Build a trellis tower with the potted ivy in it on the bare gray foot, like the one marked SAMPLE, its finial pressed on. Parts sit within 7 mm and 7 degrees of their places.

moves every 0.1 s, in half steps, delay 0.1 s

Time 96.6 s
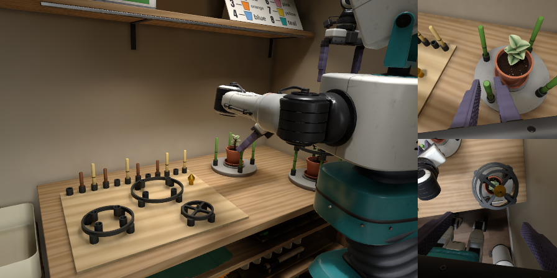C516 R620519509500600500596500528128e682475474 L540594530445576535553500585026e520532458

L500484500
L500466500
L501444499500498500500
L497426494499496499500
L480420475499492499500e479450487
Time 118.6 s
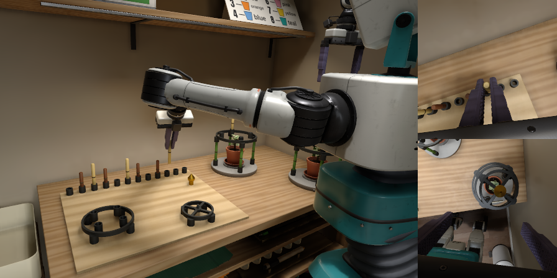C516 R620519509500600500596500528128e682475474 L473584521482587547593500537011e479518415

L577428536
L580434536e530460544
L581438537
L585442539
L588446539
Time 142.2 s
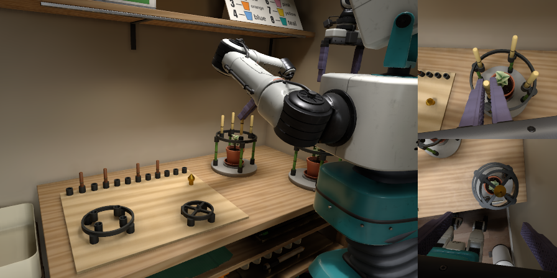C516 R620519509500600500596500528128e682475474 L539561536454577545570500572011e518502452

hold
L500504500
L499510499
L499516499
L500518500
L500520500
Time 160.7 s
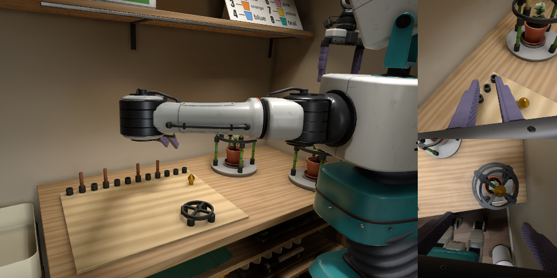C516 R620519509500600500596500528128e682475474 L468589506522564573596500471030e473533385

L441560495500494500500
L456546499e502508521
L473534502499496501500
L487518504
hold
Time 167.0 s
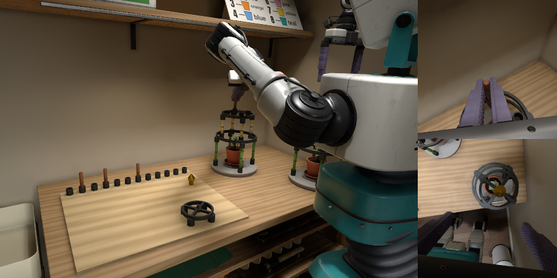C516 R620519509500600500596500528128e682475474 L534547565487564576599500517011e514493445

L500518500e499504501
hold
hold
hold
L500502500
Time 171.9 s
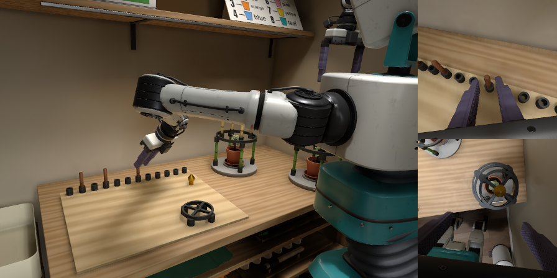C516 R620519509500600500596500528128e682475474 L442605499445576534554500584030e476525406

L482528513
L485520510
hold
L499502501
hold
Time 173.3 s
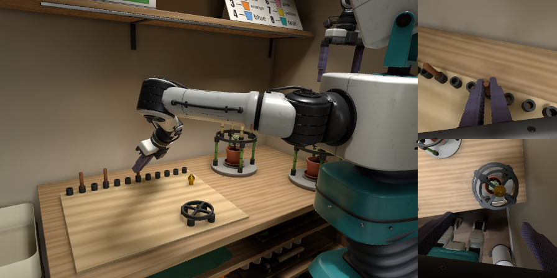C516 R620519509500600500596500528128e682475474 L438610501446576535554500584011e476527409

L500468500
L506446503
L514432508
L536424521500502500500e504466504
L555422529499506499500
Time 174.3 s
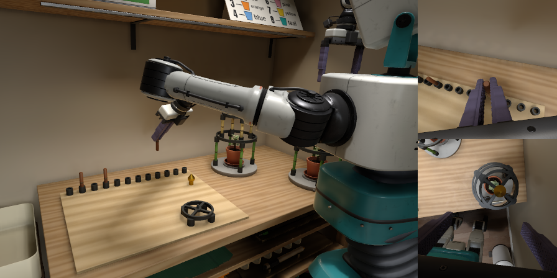C516 R620519509500600500596500528128e682475474 L460576511449577539560500580011e479514413

L579430525500510500500e520462525
L584434523499510499500
L585436522499510499500
L587440523500510500500
L589442523500510500500
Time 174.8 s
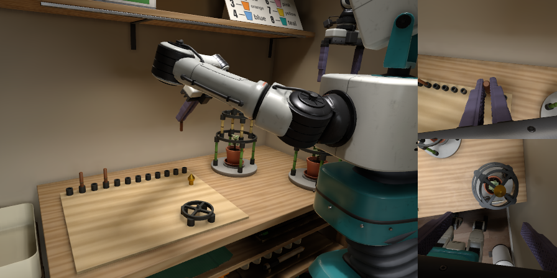C516 R620519509500600500596500528128e682475474 L482557518452577543567500575011e485504421

L591444525500510500500
L592448523500510500500e540462536
L594454524500510500500e544462538
L595456529500512500500e548468539
L598464534500512500500
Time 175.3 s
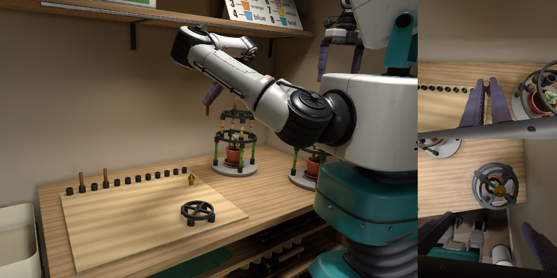C516 R620519509500600500596500528128e682475474 L508543524456577547574500568011e497495431

L598470540501510499500
L595478546501510499500
L591486556500510500500
L584498566501510501500
L576508571503510500500
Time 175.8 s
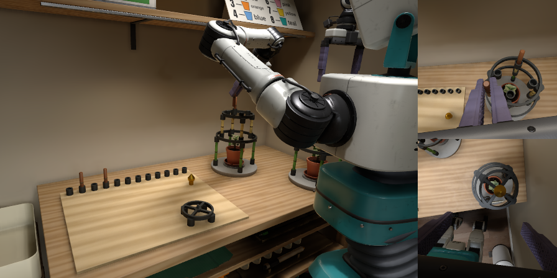C516 R620519509500600500596500528128e682475474 L534537537461577550580500561011e516493446

L559512572503508500500
L543516565501506499500
L526518551503504500500
L515516537503504500500
L504510518
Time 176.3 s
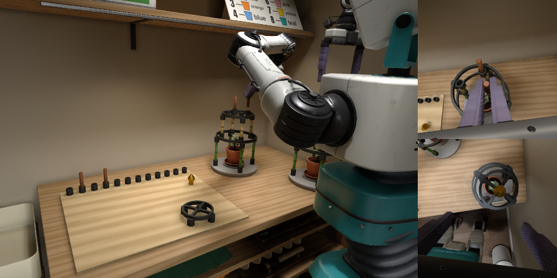C516 R620519509500600500596500528128e682475474 L547541553464577553583500556011e531498455

hold
hold
hold
hold
L500506500
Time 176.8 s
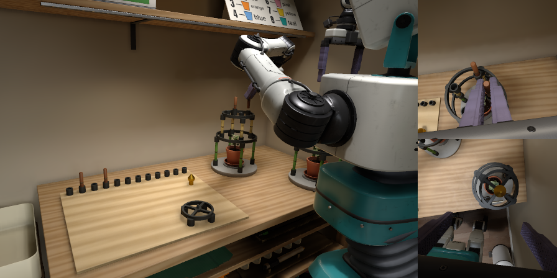C516 R620519509500600500596500528128e682475474 L547542555465577554583499555011e531499456

L500512500
L501518501
L501520501
L500522500
L500522500
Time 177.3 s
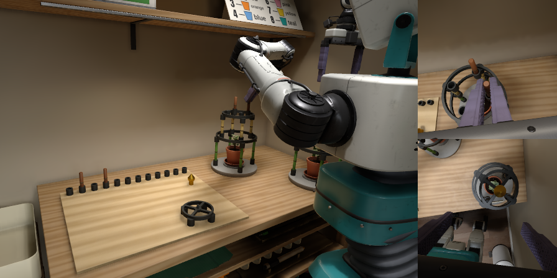C516 R620519509500600500596500528128e682475474 L547546555465577554583500555011e530500456

L500520500
L500516500
L500510500
hold
hold
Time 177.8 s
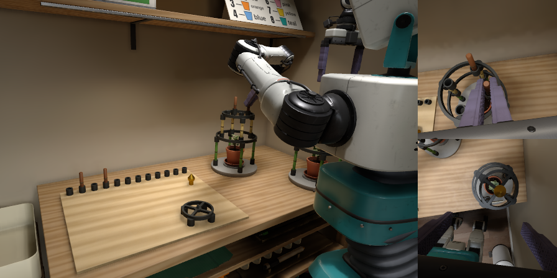C516 R620519509500600500596500528128e682475474 L547550555465577554583500555011e529502456

hold
L500500500499500501515
hold
hold
hold
hold
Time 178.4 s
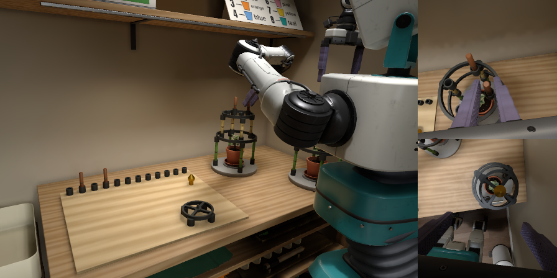C516 R620519509500600500596500528128e682475474 L547550555464577553583500555026e530502457

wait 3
L503486494
L507470487
L514450477501498499500
L515436467501498499504
L504430448500494500500
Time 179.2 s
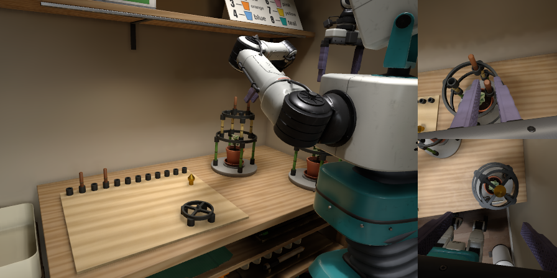C516 R620519509500600500596500528128e682475474 L550542551464577554583500556026e530496454

L485438429501488501500e474450464
L458462420501486501500
L433490420501484501500
L416514429500484503500
L410528437500484503500
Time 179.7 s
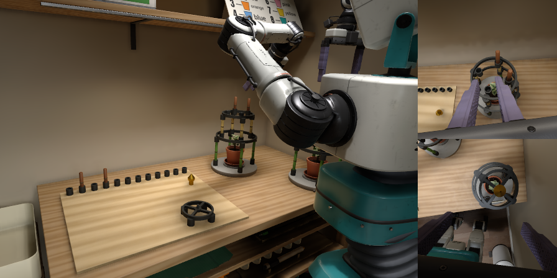C516 R620519509500600500596500528128e682475474 L540531532458575551576499565030e515488442

L409536444501482501500
L408542449501480501500
L408546451500480503500
L409550456500482503500e450520462
L409552459500482503500e456520462
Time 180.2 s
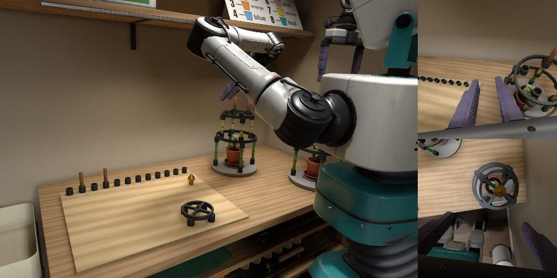C516 R620519509500600500596500528128e682475474 L515542517448573545565499576030e498493431

L409550461501482504500
L409552464501482504500
L409554464500480503500
L409556464500480503500
L411554466501482504500e470530468
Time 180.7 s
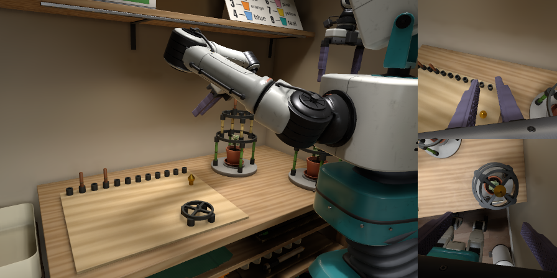C516 R620519509500600500596500528128e682475474 L490556507439571536550500586030e487502421

L412556467501484504500e473528468
L412556467501484504500e476530471
L411558468501482504500e477532472
L412556470503482503500e481532476
L412558470501484501500e484530479
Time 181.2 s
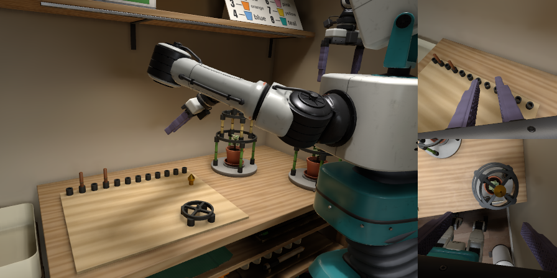C516 R620519509500600500596500528128e682475474 L465572498431568526535500594030e480511413

L412558470500486503500
L412558470501488504500
L413558471501488504500e486544478
L413558471500488503500
L413558471500488503500
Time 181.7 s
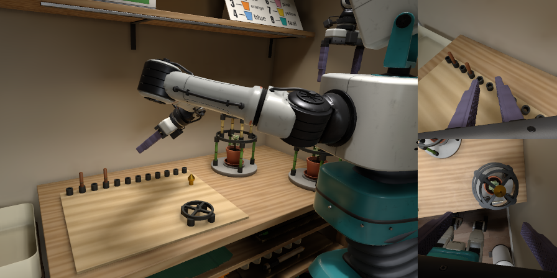C516 R620519509500600500596500528128e682475474 L438590489426566516522500598030e477521408

L421554473501490501500
L429548475501492501500
L447538482501494501500
L465526490501496501500
L482512496
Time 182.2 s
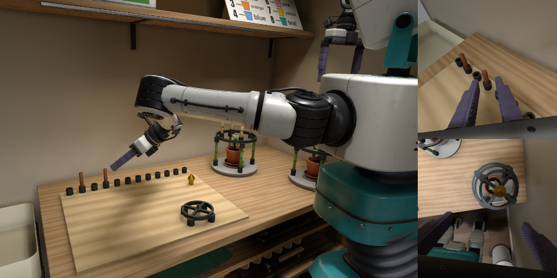C516 R620519509500600500596500528128e682475474 L422601483425565511514500599030e476526408

hold
hold
hold
L492508503
L480516506
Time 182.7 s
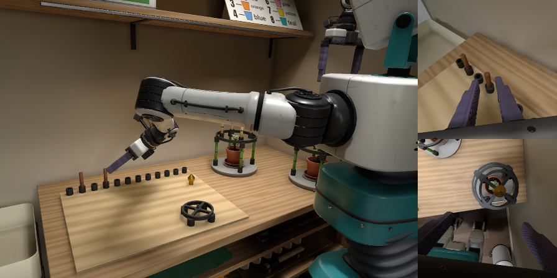C516 R620519509500600500596500528128e682475474 L420603483424565511514500599030e476527408

L472524506e506504520
L468526505
L473522505
L480518503
L489508503
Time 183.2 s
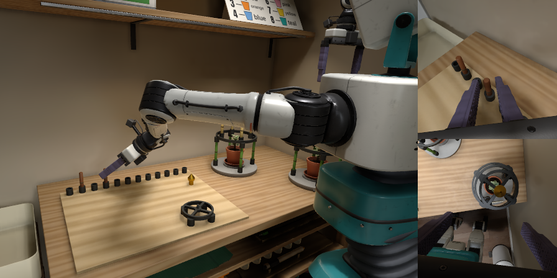C516 R620519509500600500596500528128e682475474 L413609485425565511514500599030e477529413

hold
hold
L499500499499500501470
hold
hold
hold
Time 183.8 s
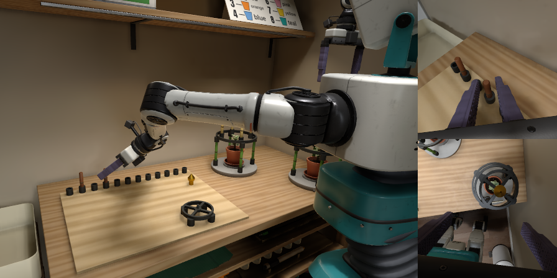C516 R620519509500600500596500528128e682475474 L412609485424564511514500599024e478529413

hold
hold
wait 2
L500486500
L501468501
L504446504501502499500
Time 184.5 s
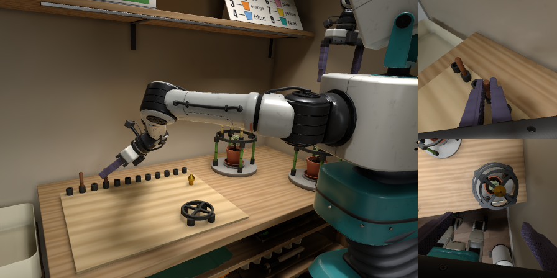C516 R620519509500600500596500528128e682475474 L412606485424564511514500599011e477528412

L514430511500504500500
L534424528500510500500
L556428543500516500500
L570432549500518500500e503468500
L574434550500518500500
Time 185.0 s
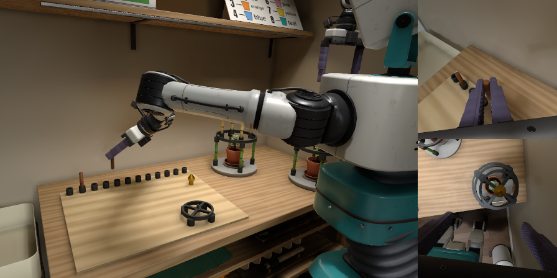C516 R620519509500600500596500528128e682475474 L421588492426564518524500597011e476521408

L577434547500520500500
L580436544500522500500
L581436540500522500500
L582436539500520500500e509472508
L584438537500518500500e513468518
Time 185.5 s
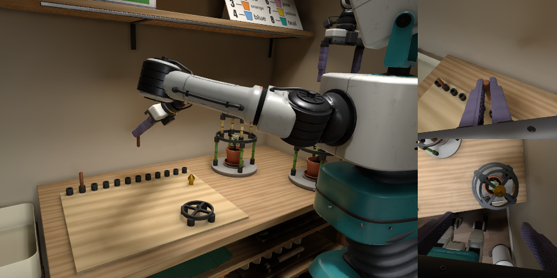C516 R620519509500600500596500528128e682475474 L443570504431564533542500591011e478514409

L585440536499518499500e514468520
L587440534500518500500e516470521
L588442533500516500500e519470527
L589446534500514500500e522472532
L591448536500512500500e526470536
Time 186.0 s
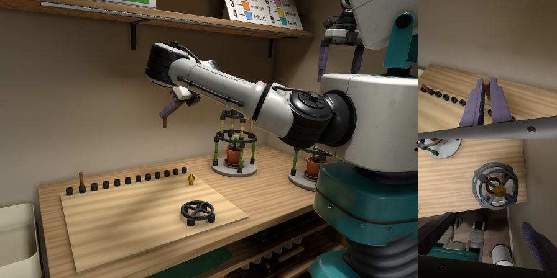C516 R620519509500600500596500528128e682475474 L467554513437564543556500583011e483505416

L592452537500512500500e533466541
L592456540500512500500
L592462543500510500500
L592468549501508499500
L592476554501508499500
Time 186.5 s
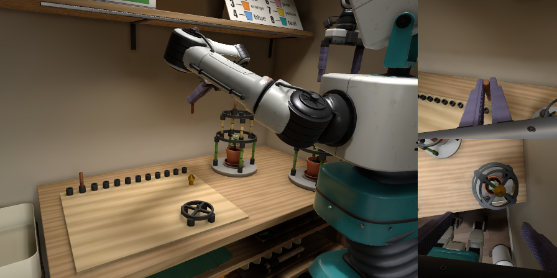C516 R620519509500600500596500528128e682475474 L492542525441564550565500576011e494498429

L591482558500508500500e564480560
L588490564500506500500
L583496567
L571506564500504500500
L557510556
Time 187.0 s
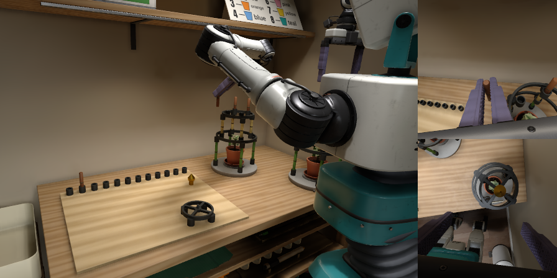C516 R620519509500600500596500528128e682475474 L516539541444565552568500573011e513496446

L540512542503504500500
L524512529
L510508515
hold
hold
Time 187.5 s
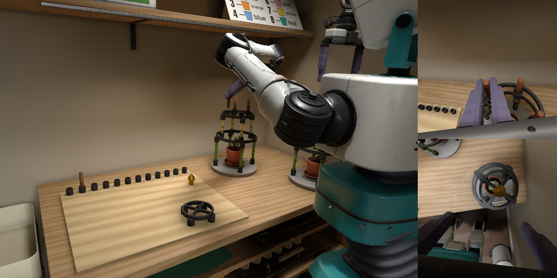C516 R620519509500600500596500528128e682475474 L524542550445564553570500572011e520499451

hold
hold
L499506499
L499512499499500501500
L499516499
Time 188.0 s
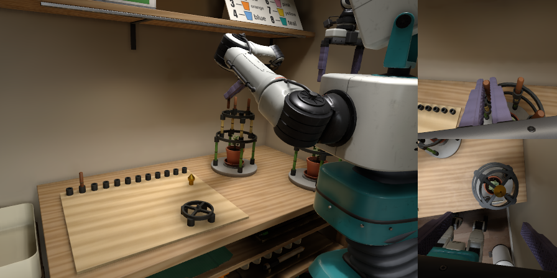C516 R620519509500600500596500528128e682475474 L524543550445564553570500572011e520499451

L500518500
L500522500
L500524500
L500520500
L500516500
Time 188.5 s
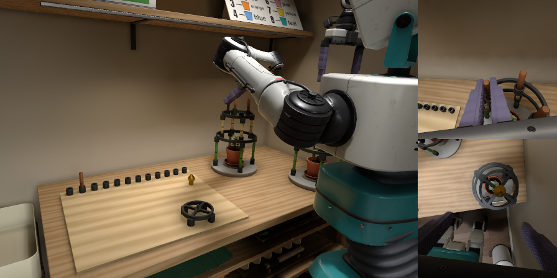C516 R620519509500600500596500528128e682475474 L524549550445564553570501572011e519501452

L500510500
hold
hold
hold
L500500500500500500515
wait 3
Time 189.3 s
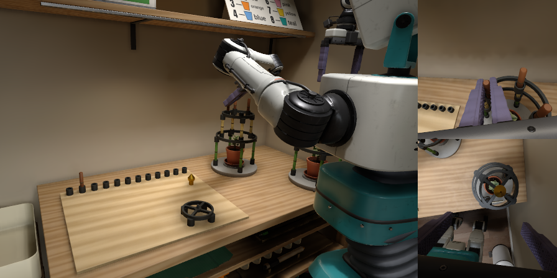C516 R620519509500600500596500528128e682475474 L524549550445564553570501572026e519502452

hold
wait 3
L506488494
L514472486
L524454476
L529442464501498499504
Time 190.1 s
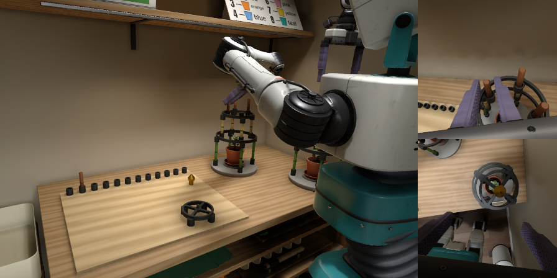C516 R620519509500600500596500528128e682475474 L526545548445564553570501572026e519499451

L523442442500494497500
L509454419497490497500e484458468
L475476411497486497500
L443498413497486497500
L421516423497486497500
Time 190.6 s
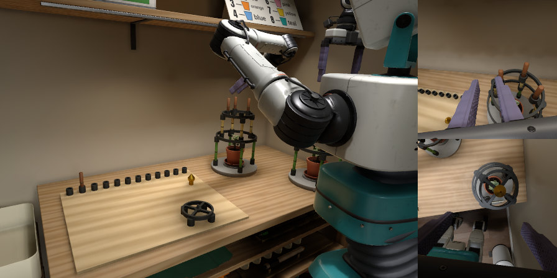C516 R620519509500600500596500528128e682475474 L527534529442565549564499577030e511490441

L410526432494484497500
L407534440494484497500
L408536446496484496500
L406540450497484497500e446522450
L403542453497484497500e451522450
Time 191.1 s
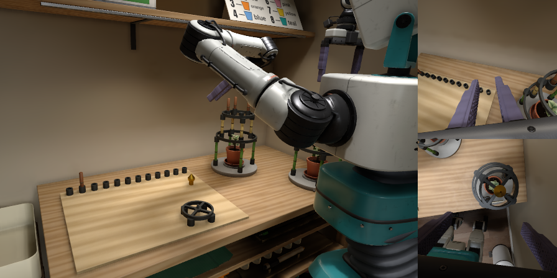C516 R620519509500600500596500528128e682475474 L500543510438569538552500585030e493496427

L405540457497486497500e454526450
L406542459496486496500
L408544460497486497500
L406546461499486496500
L406546464499486496500
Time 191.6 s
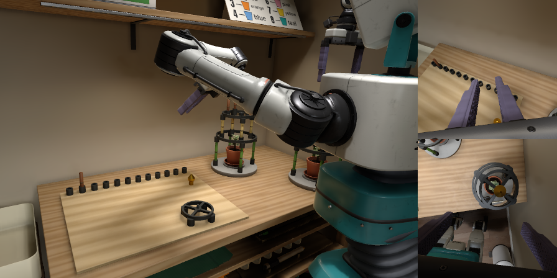C516 R620519509500600500596500528128e682475474 L477554500436571529542500591030e482504413

L406548464497486497500
L408550466499488499500e481526462
L408550466500488497500
L409550467500488497500
L409552467500490497500
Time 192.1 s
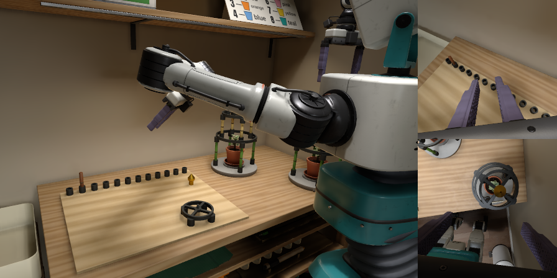C516 R620519509500600500596500528128e682475474 L451567490436574520530500595030e477513403

L411552468500490497500
L411552468499490499500
L413556468500492500500e494520486
L413558468501492499500e496516490
L415558470501492499500
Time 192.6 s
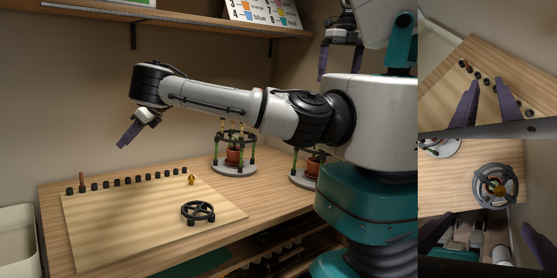C516 R620519509500600500596500528128e682475474 L426582481436575514521500598030e475519398

L418560470499492499500
L423560473499494499500
L433556477501496499500
L452544481
L469530489501498501500
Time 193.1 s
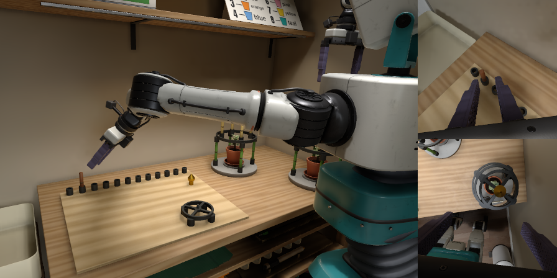C516 R620519509500600500596500528128e682475474 L405598474437577509515500599030e474525400

L486516497
L499506501500500500500
hold
hold
L492508500
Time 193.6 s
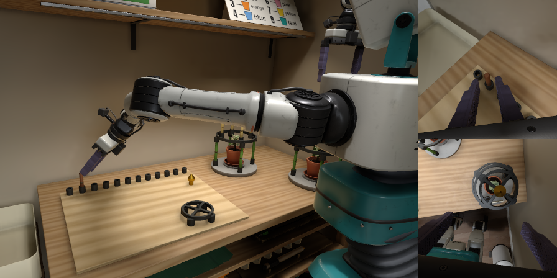C516 R620519509500600500596500528128e682475474 L403601473436576509514500599030e474526401

L483520503
L476530504
L473532505
L476528504
L483520503
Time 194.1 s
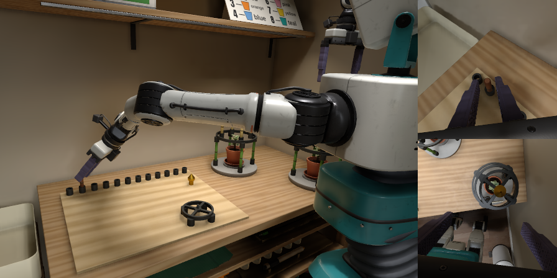C516 R620519509500600500596500528128e682475474 L397608474436577509514500599030e476530407

L490510502
hold
hold
L500498500500500500470
L500500500
hold
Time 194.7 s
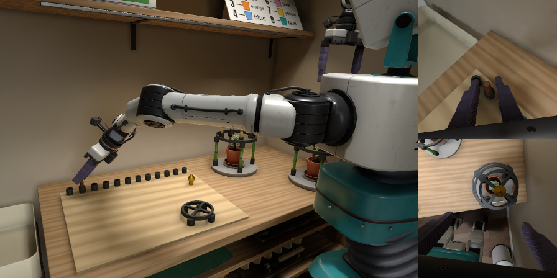C516 R620519509500600500596500528128e682475474 L395610474436577509514500599020e476531409

hold
hold
hold
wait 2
L500484500
L503466500
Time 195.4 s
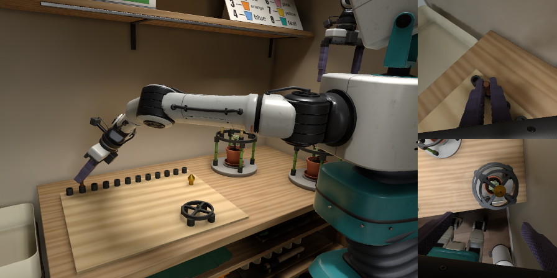C516 R620519509500600500596500528128e682475474 L395608474436576509514500599011e476530408

L509444503500504500500e496470479
L518430507500510500500
L544424515499518499500
L565426525499528499500
L580428530500534500500
